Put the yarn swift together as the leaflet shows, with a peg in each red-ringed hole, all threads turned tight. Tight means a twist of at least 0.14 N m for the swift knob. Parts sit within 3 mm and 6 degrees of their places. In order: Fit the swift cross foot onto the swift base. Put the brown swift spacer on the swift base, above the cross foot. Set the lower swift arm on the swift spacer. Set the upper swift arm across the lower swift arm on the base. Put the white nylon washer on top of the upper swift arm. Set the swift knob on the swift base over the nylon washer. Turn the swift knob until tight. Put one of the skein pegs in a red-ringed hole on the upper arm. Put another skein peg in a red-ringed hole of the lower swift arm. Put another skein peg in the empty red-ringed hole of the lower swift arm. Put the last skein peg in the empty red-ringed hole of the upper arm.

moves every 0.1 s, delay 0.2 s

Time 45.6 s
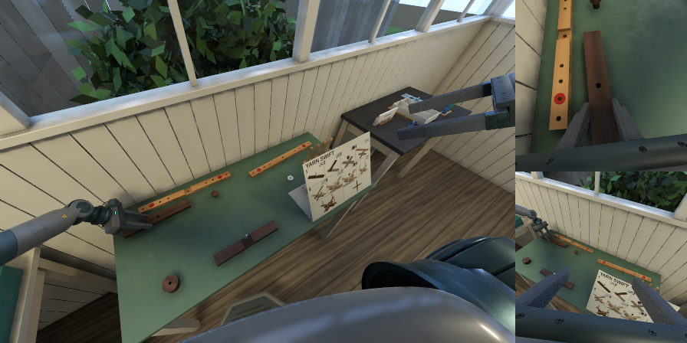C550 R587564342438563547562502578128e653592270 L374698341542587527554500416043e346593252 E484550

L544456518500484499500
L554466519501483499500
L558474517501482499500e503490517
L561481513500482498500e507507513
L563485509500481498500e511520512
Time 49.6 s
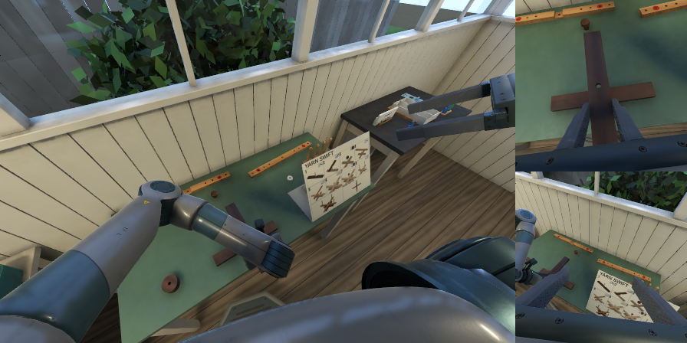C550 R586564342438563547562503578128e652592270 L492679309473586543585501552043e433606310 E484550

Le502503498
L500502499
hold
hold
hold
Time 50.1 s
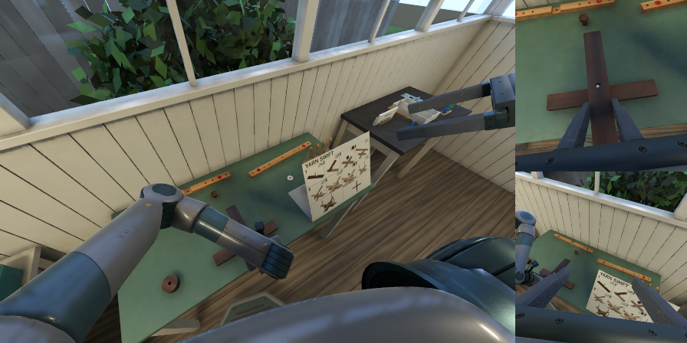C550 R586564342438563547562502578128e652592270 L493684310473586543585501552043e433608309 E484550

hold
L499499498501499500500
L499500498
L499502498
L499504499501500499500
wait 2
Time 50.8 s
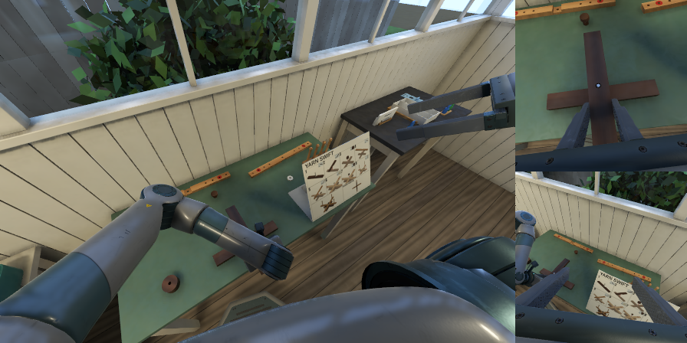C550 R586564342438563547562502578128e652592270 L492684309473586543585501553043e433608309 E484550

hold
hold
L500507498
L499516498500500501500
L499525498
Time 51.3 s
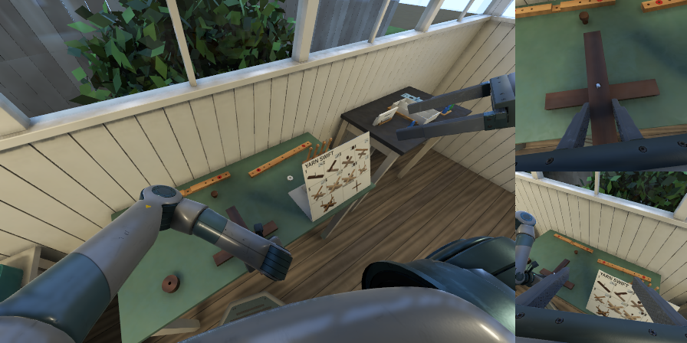C550 R586564342438563547562502578128e652592270 L492685309474586543585500553043e433609309 E484550

L499528499
L500526499
L500522499e503507495
L499519499
L499515499
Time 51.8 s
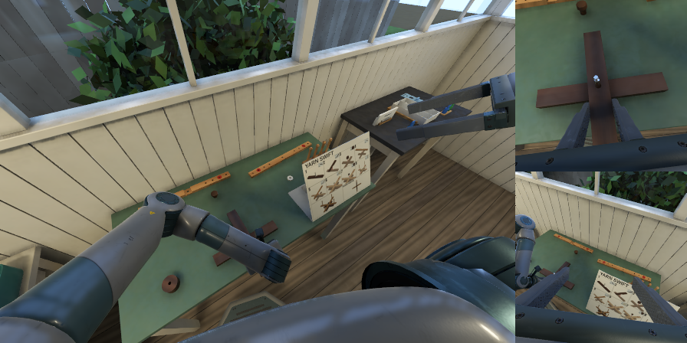C550 R586564342438563547562502578128e652592270 L492695309473586543585501553043e433613306 E484550

L500510499
hold
L500501499
hold
hold
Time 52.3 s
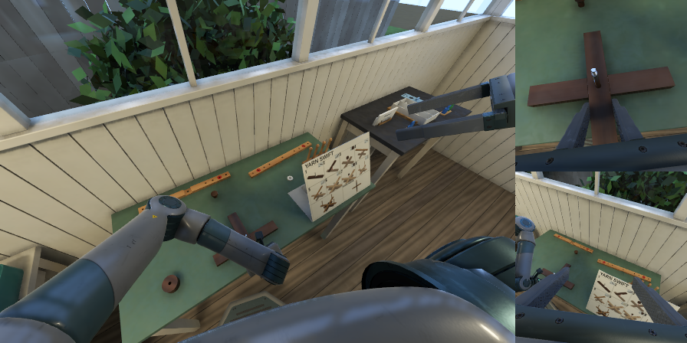C550 R586564342438563547562502578128e652592270 L492701309473586543585500553043e434615305 E484550

R483512493499496499460 L499499499500500500514
R467526488499491498460 L499498499
R454542485498485496460 L499489499
R451549487498481495480 L499477499
R452556490497479494500e499506499 L498459501500501500500
R455559492498478494500e500500501 L496446505500502500500
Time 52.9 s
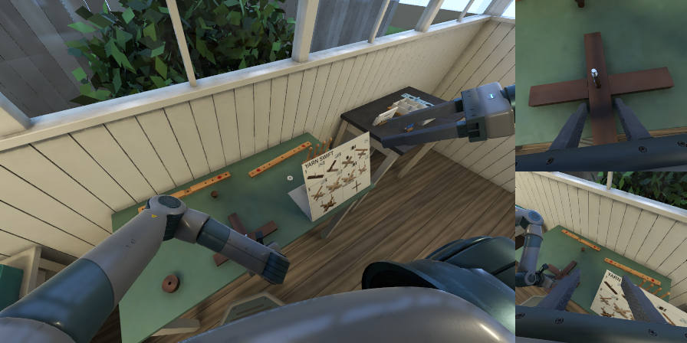C550 R574575339435566537551502586072e651595270 L492698309473586543585500553057e434614305 E484550

R457561493498477494500 L489438514500503500500e485459524
R458561494499477494500 L481438521500504500493e481441530
R457560493499478494500 L470444528500506500500e469435528
R456557493499479494500 L461453530500507500500e458438520
R459549491500482495500e505465528 L457465526500506500500e452452509
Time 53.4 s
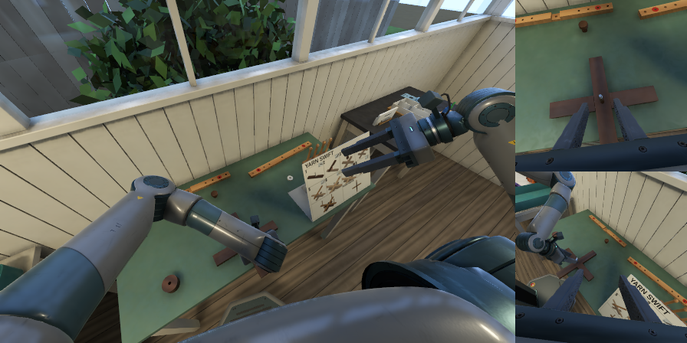C550 R558597337433572516525502597072e651593271 L489677314475586544587500549050e429602312 E484550

R464540491501486496500e503464528 L459475520500505500500e454463502
R469533490501489496500e499475528 L462482515500504500500e458471498
R470532489501490497500e488506529 L460484513500504500500e456472494
R466533489501489497500e476536531 L455485512500505501500e450472490
R460535487501488497500e465556533 L448485510500505500500e443470485
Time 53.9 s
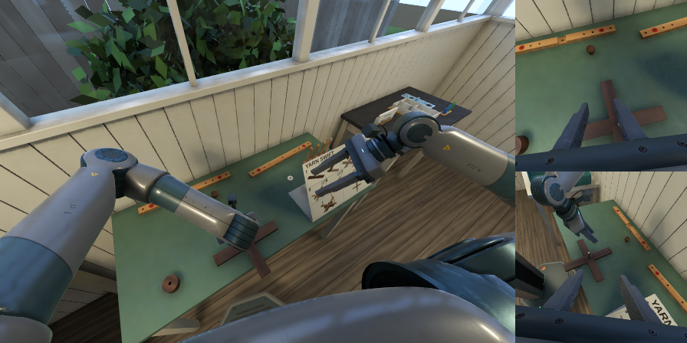C550 R543616334436577500502501600072e653581282 L473665324479586546591500542050e412582317 E484550

R452537484501488496500 L441485507500505500500e436469478
R446539481501488496500 L434485505500505500500e431466471
R442539478501488496500 L431485501500506500500e428465463
R441538476501488496500 L429486498500506500500e428464456
R441536475501489497500 L429486495500505500500e426475444
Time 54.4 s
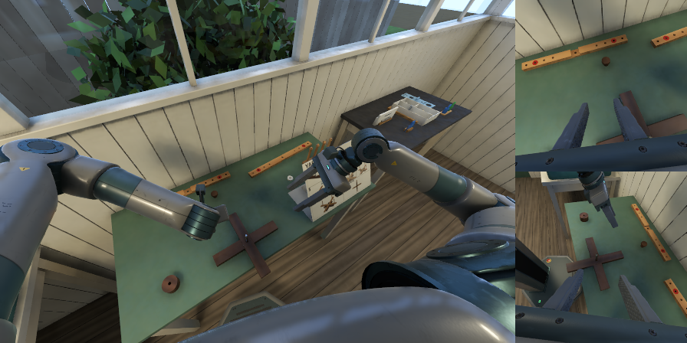C550 R523633327441580490484501599072e635605297 L448659328483586547594500534050e382567307 E484550

R441535475502490497500 L429487493500505500500e425484432
R441533474502491497500 L430488491500505500500e425495419
R440532473502491497500 L429490490500505500500e433495414
R439531472501492498500 L429491489500504500500e440499408
R439531471501492498500 L428493489500504500500e450495408
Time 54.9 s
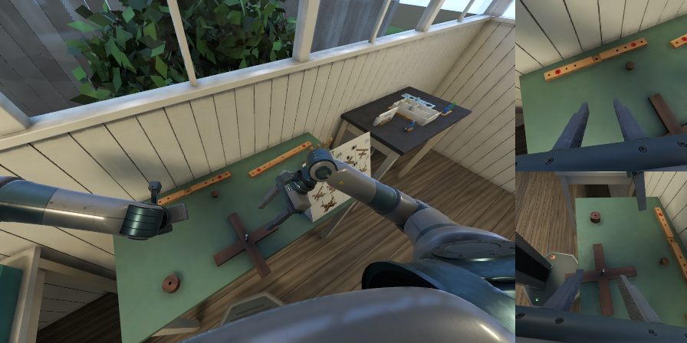C550 R502647318446582483471501596072e615622305 L422654326486587548596500528050e358561287 E484550

R440530471501493498500 L429496489500503500500e458499407
R440529471501493498500 L429500490501503500500
R440528471501494498500 L433505493501503500500
R440528471501494499500 L440509496
R440527471502494499500 L459507498500502501500
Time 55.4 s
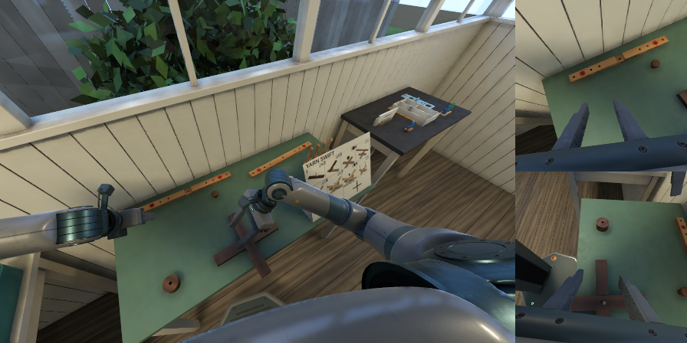C550 R477660308451584478461501592072e589637308 L394653323489587549597500523050e338560250 E484550

R441527470502495499500
R441527470501495499500e440515487 L494500500
R441527469501496499500e440513484
R441527469501496500500e441511482
R440527468501496500500e443508482
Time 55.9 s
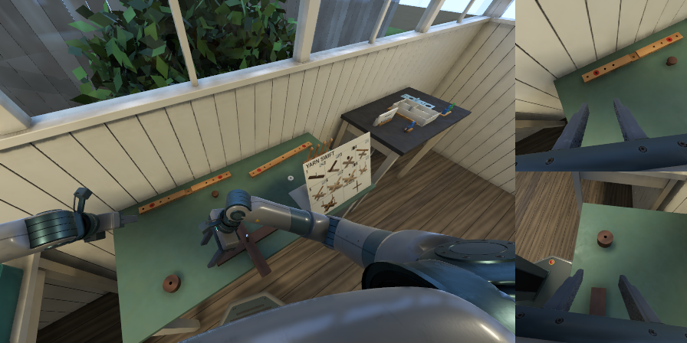C550 R449673295455586475453501588072e559645304 L380655322490587549598500520050e335559235 E484550

R441527468501496500500e444505481
R442528469501497500500
R448531473501497500500
R456532477501498500500
R472524484
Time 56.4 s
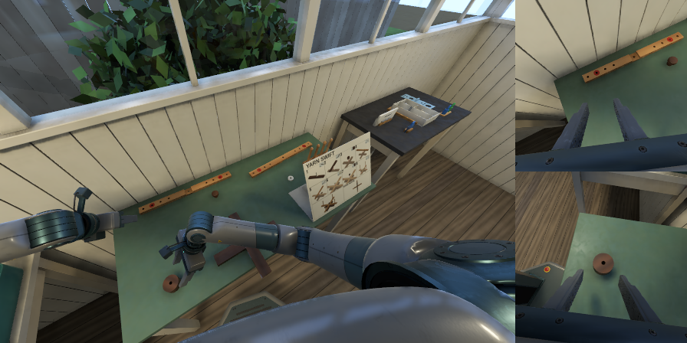C550 R425685282457587473448501585072e536648296 L380655322489587549598500520050e335559235 E484550

hold
R497504497
hold
hold
hold
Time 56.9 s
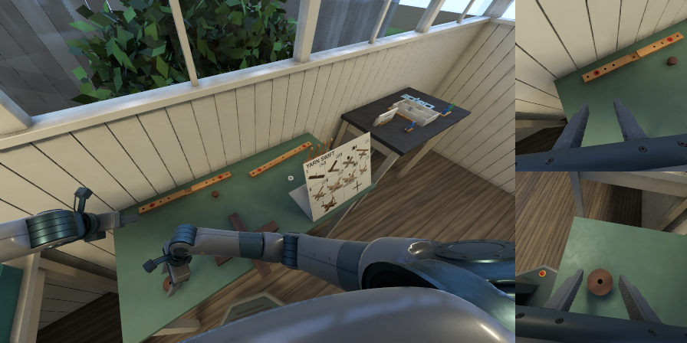C550 R418691279458587473447500585072e530647293 L381655323489587549598500520050e335559235 E484550

hold
hold
R502498499 L502499499
hold
hold
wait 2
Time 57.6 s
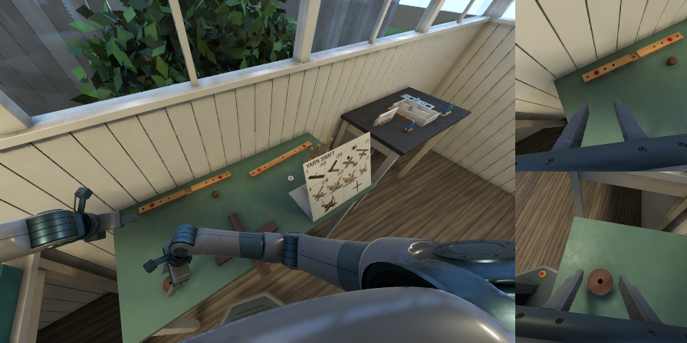C550 R418691278458587474447500585072e530648293 L381655322489587549598500521050e335559235 E484550

R502509500
R503518501
R504524501
R503522501
R502515500
hold
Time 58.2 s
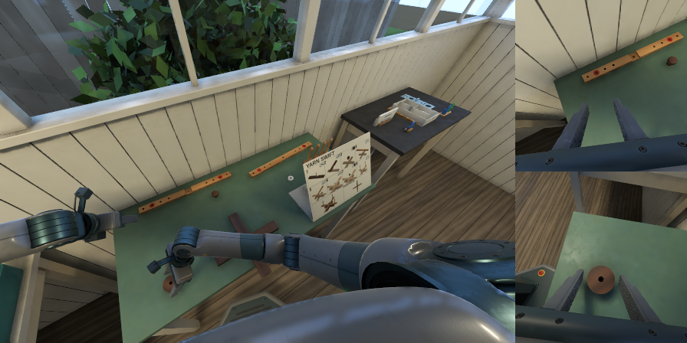C550 R418697279458587473447500585072e531648292 L381655322489587549598500520050e335559235 E484550

hold
hold
R501500500501500500460
R501499500501500500460
R501499499500500500460
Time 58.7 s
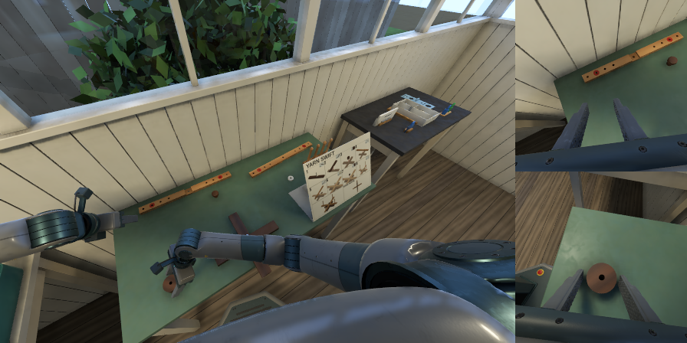C550 R419700279458587473447500585072e532649292 L381655322490587549598500520050e335559235 E484550

R501499499500500500490
R501499499500500500490
R501499500500500500490
hold
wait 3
R501490499e498500498
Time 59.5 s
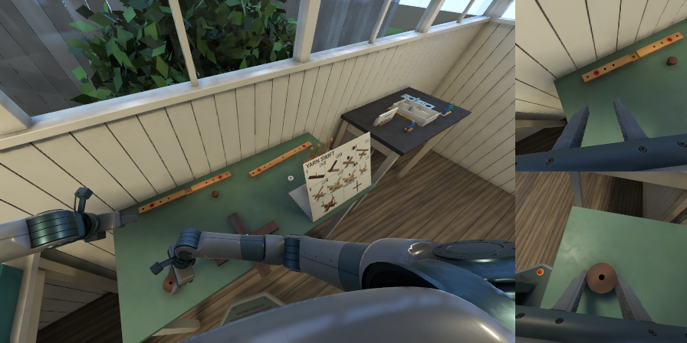C550 R419700279458587474447500585055e532649292 L381655322489587549598500520050e335559235 E484550

R503482501500501501500
R515475509500505501500
R530474519500509500500
R544477527500512500500
R551480531500513500500
R555483533500513500500e551503505
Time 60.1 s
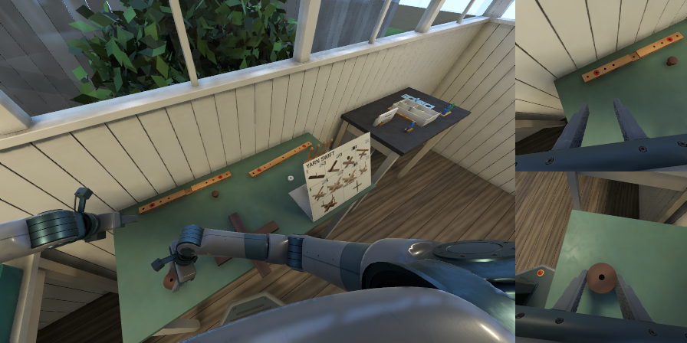C550 R424693283456587477453500588055e540649293 L381656323490587549598500520050e335559235 E484550

R556484533500513500500
R556484533500513499500
R556483532500512499500
R557481531500512499500
R557480531500512500500
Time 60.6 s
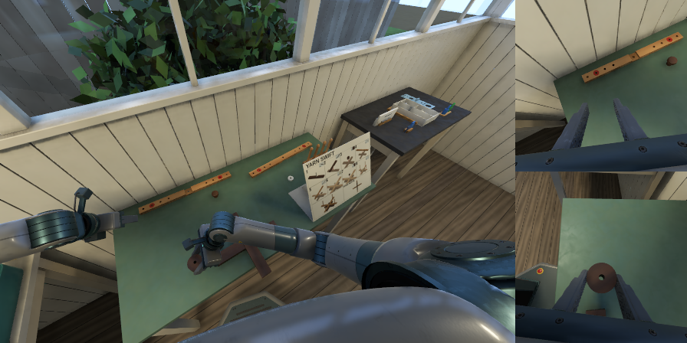C550 R443686295452587484468500595055e557650295 L380655322490587549598500520050e335559235 E484550

R557479530500512500500e551491501
R556480529500513500500
R553483526500513500500
R546488523500512500500
R532493515500509500500
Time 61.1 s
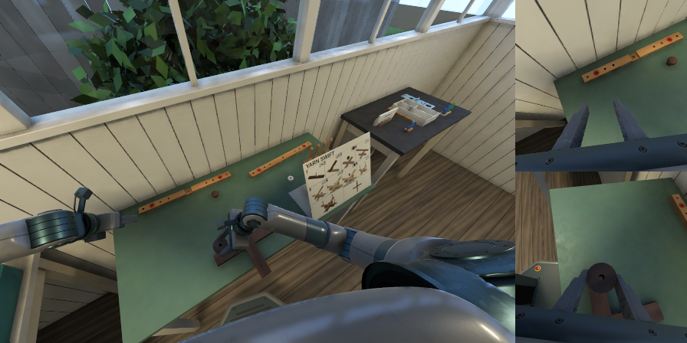C550 R466679308451587493485500599055e578647296 L380656322490587549598500520050e335559235 E484550

hold
hold
hold
R501499500
hold
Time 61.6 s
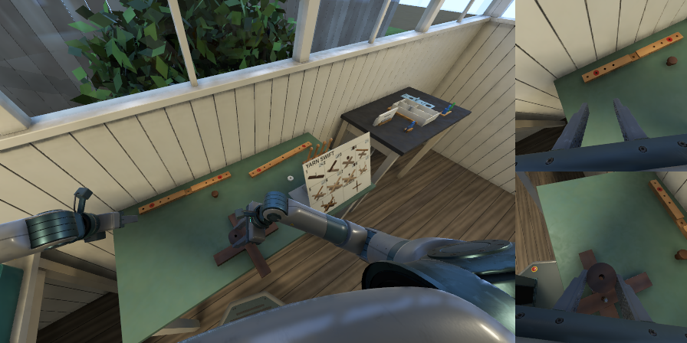C550 R478676314450587498497500600055e589644294 L380656322489587549598500520050e334559235 E484550

R505499501
R512500504
R519501508
R524502510
R524502510
